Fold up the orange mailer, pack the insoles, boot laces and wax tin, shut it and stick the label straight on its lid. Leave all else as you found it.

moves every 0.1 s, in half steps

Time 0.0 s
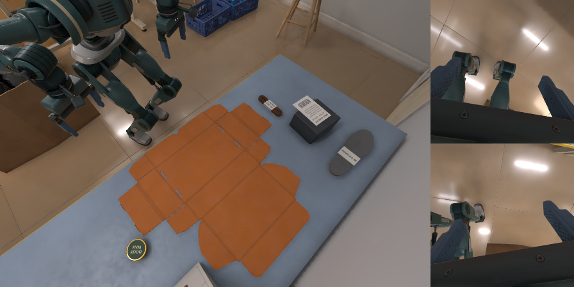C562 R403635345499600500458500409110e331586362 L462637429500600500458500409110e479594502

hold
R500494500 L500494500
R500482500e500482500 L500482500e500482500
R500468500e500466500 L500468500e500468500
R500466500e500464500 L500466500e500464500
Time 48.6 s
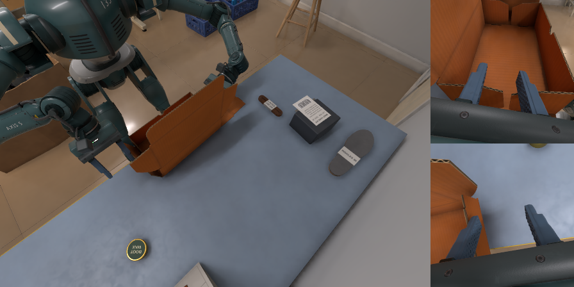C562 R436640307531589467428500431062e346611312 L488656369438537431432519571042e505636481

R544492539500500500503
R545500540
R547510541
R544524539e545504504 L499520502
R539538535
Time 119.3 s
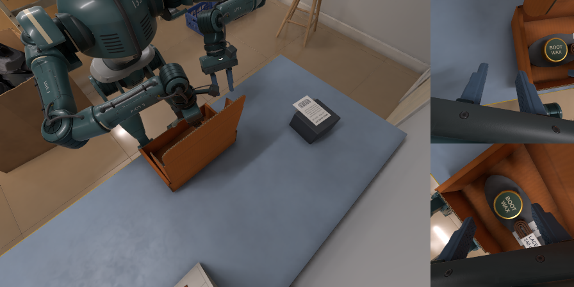C562 R487649349519598508537500407079e408613321 L509641376520588456407503464040e537606461

R483396502496498499497e504438498 L428516492485456496500e488502410
R484386495491496498500e503428500 L435516493487462497497
R485384483487492497497e499428502 L445512496488468499500
R489388469482490497500e488412503 L467508497493480500497
R494390455478488496497e480402507
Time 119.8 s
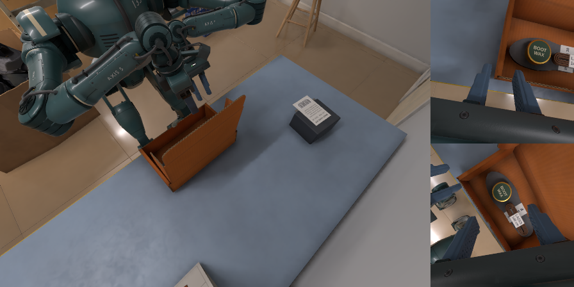C562 R482617346521598499542490410070e407594321 L491645375538582457425500434031e533607440

R501398440472484494500e481414511 L500500500500500500497
R510410427468482493497e483424515 L502500501
R521430417464482495500e489440517
R529450416464482495497e501462516
R534470423467484497500
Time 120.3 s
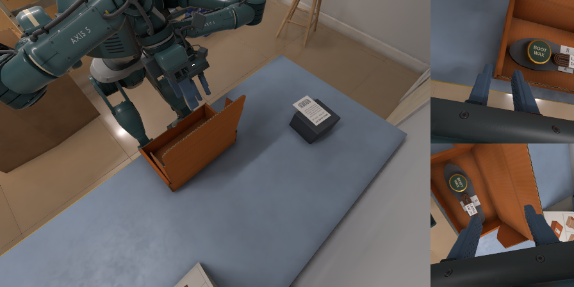C562 R486595327528593476555463425061e404576325 L491646375538582457425500434028e532607440

R533484434471486498497
R520494460481492498500
R508498486493498500497
R501500498498500499500
R502500501500500500497
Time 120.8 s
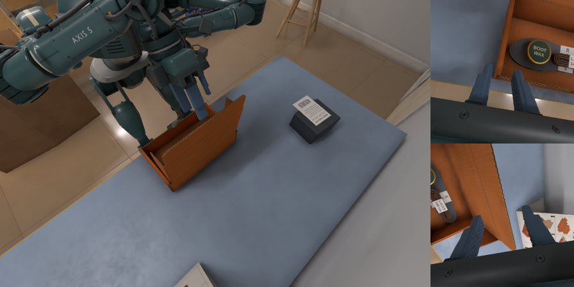C562 R490593318531588465559453434055e406575326 L491645375538582457425500434028e533607440

hold
hold
R499500502
hold
R504516495 L506512495
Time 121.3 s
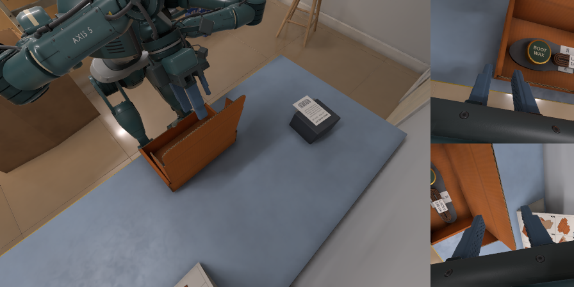C562 R490593318531589465559453434052e406575326 L491646375538582457425500434028e533607440

R514542485 L515534487
R520562477 L524554478
R522566474 L528560474
R515552481498500499485 L526558472500500500497
R506532495 L526554472500500500497
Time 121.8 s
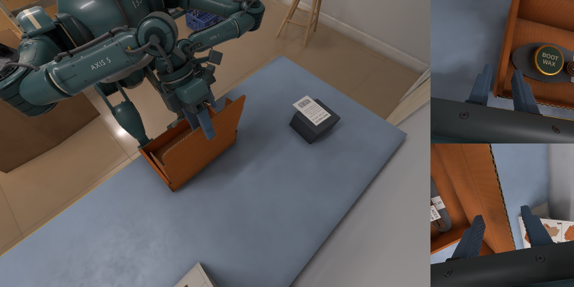C562 R494607313531588465559453434049e407582324 L497658369538582457425500433028e533614442

R498516503500500497472 L519540479e499514502
R495512506 L509520492500500500488
R492510507500500500477 L502504497500500500475
R492518507502500504500
R495522504498500499492
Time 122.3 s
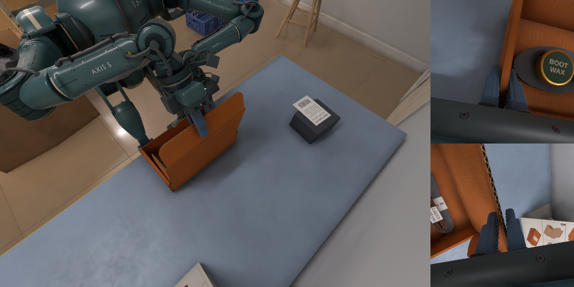C562 R493610315531588465559453434008e406584323 L499664366538582457425500433009e532616443

R496518502489500489495e477506487 L500500500500500500500
R497518500476500479500e465506483
R500516500468500470500
R499512502463500466500
R499510502463500466500
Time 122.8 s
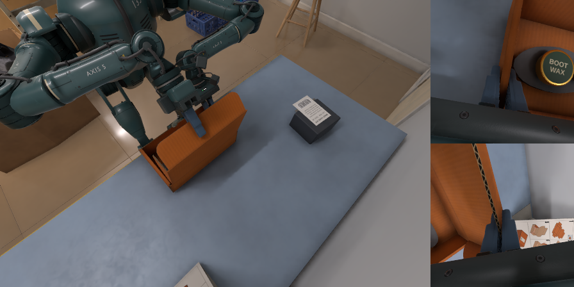C562 R492612316547570447546429447002e398586319 L499664366538582457425500433009e532616443

R501512498463498466500
R508512493463498466490
R510514490463500466500
R509514489463500466500
R509512489464500468500e501530496
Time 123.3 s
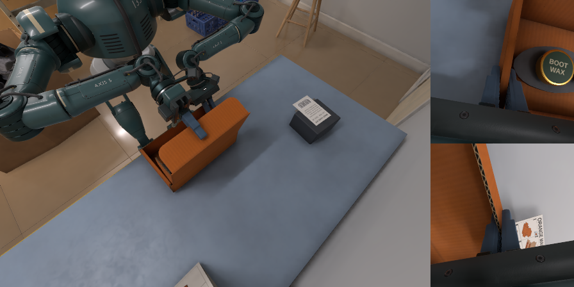C562 R494615314563529429519404478002e394595316 L499664366538582458426500433009e532616443

R509512489466500469500
R511512489464500468500
R510512487464500468500
R507510490471500475500
hold
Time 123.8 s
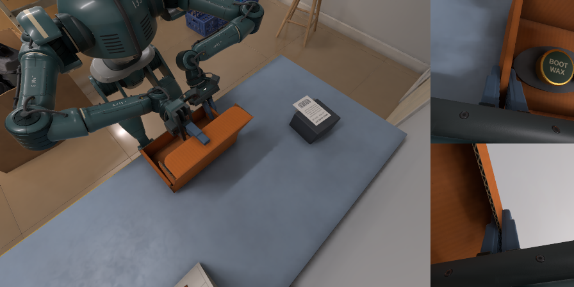C562 R496617312566491426493400507002e397605316 L500663366538582458426500433009e532616442

hold
hold
R500500497500502503510
R497494500515500514505
R496492505529500528506e485456496
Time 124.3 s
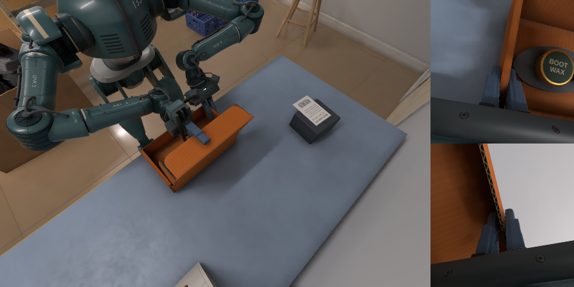C562 R496617312567493426495400505012e396604316 L500664366538582457426500433009e532616442

R493490510534500534500
R493494512534500534515
R491500511528500526500 L500500500
R493504510519500517530
R492508507515500514500
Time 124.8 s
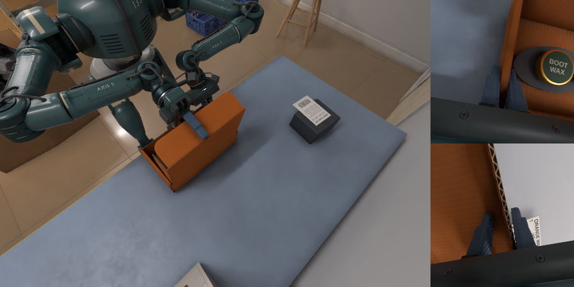C562 R494616315564530429520405478031e394595316 L499664366538582457426500433009e532616442

R495508504516500515527
R496510502523500520500
R499512502528500526524
R499516502532500530500
R498518503536500532522
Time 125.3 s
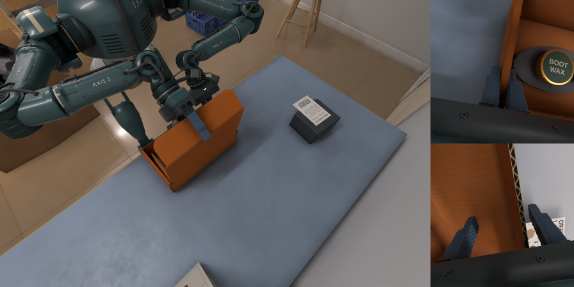C562 R493619315555557439539418458073e395591317 L500664366538582457426500433009e532616443

R490524510537502534500
R483530519534500531512
R468528536e496496499
R454522550502500501500e479496494
R454514550492500491500
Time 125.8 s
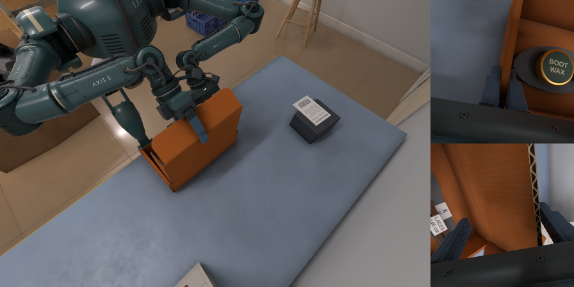C562 R487625323543578454552437442094e395590317 L500664366538582457426500433009e532616443

R461516541487500487506
R464522538484500488500
R464522538486500489500
R476518525493500492500
R493510510
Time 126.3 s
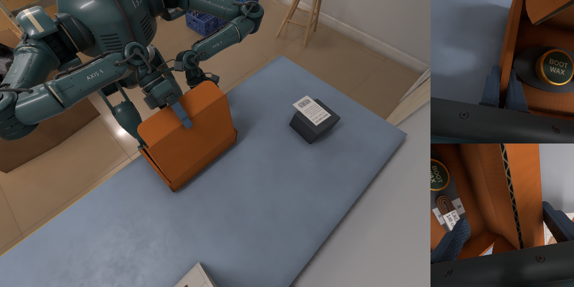C562 R478629333551566445544425451100e392592316 L499664366538582457425500433009e532616443

R499504502
R500504500
L500500500502500501516
hold
hold
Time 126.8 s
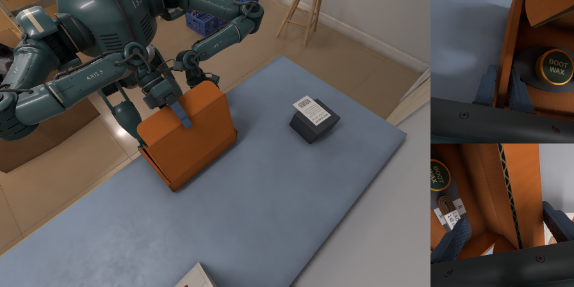C562 R477630333551566445544425451100e392592316 L499664366538582457425500433018e532616443

hold
L498494503
L486470515
R499504502 L476446527500502500500
R490512510502500504500 L485438536500512500500
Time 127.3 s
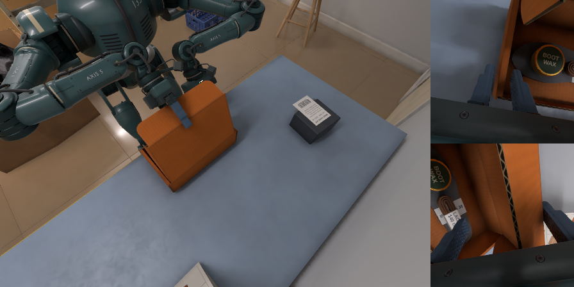C562 R477630333550567445545425451100e392592316 L496656370537582457424500435025e533614443

R481518518504502505504 L500448540503526500500
R474524528510502510500 L519468537504540501500
R469528534518500516500 L534484531506548502496
R464530540526500525500e502498501 L542492527505550504500
R461528541534500534500 L544494521506550502496
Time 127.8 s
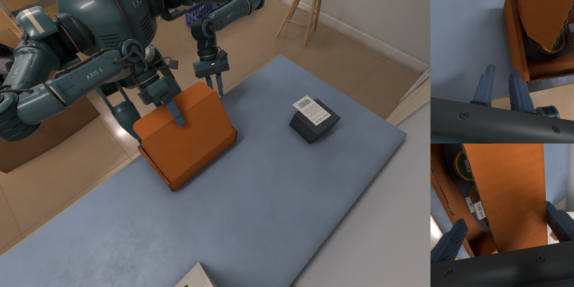C562 R469636342540581456554441440105e392593316 L504649379517584449405500469017e537608466

R469518534539500538500 L547494508507552500500e497484573
R476510525540500536500 L550494488507552500495
R484504518539500535500 L557498458510550500500
R487502513536500532500 L563500435512550497497
R493500510532500530500 L563502422514552495500
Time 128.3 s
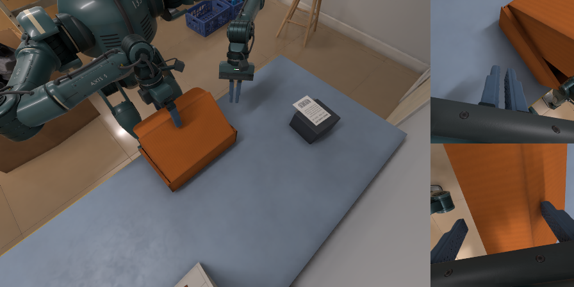C562 R464637348512599488566483427104e394594316 L518648370494589454401501515009e537606471

R495500506529500528491 L564502420514550495500
R498500503525502524500 L565502422514548495500
R501502498518502519480 L560502422514548495491
R506504492510500510500 L536508417514544495500
R509504489503500502478 L507516409512540494500
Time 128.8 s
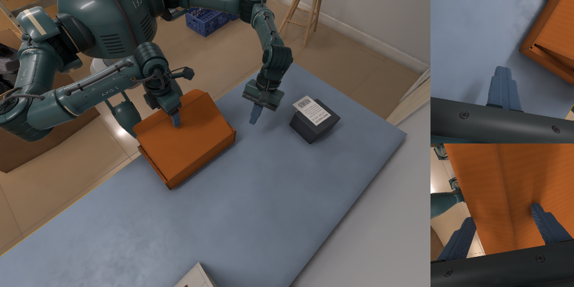C562 R464637348496600505567506426075e398596317 L531649348480593471417499555000e533606442

R510504487e500502500 L471526412508530493500e448496384
R510506487e504498501 L444532419505520494500e449500405
R507504490 L433532423504514495500e442508415
L427532424504512495500e434510419
L422532430502508497500e434510429
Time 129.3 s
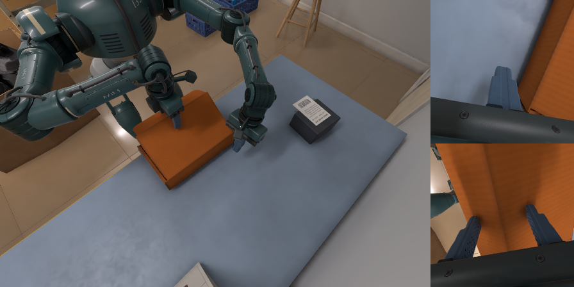C562 R466637346496600505567506426065e399595317 L515657326479595479427500569000e517607415

L415528437501504498500e435510437
L411526445501502498500e436506446
L411524449
L426518466498500499500
L444514485
